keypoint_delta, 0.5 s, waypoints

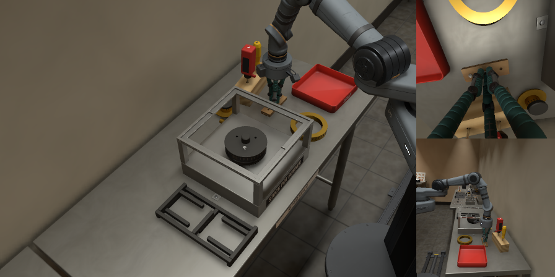R 176 1060 1201, 0 100 0, -15 0 -99, 10. Base. Camera 1087, -5 72 69, 100 7 0

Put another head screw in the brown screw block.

R500499500502500515498500485 B500500500
